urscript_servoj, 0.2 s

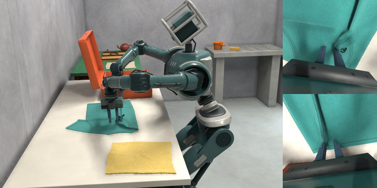R joints 106 47 -114 111 -83 76 -34, 422 -202 21, -3 -1 -100, 100 7 -3, 24. L joints 102 34 -108 101 -80 78 -27, 447 128 26, -4 0 -100, -100 4 4, 26. Torso joints 256. Base. Camera 370 1760 688, -4 -95 -31, -100 5 -3
servoj([1.8459, 0.8196, -1.9856, 1.9291, -1.4406, 1.3340, -0.5892]) # right
rq_move(199) # right
servoj([1.7762, 0.5881, -1.8892, 1.7677, -1.4044, 1.3571, -0.4791]) # left
rq_move(195) # left
set_torso([0.256])
set_base([0.000, 0.000, 0.0000])

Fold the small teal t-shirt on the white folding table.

servoj([1.8400, 0.8128, -1.9799, 1.9076, -1.4584, 1.3182, -0.5979]) # right
servoj([1.7743, 0.5725, -1.8898, 1.7349, -1.4251, 1.3518, -0.4910]) # left
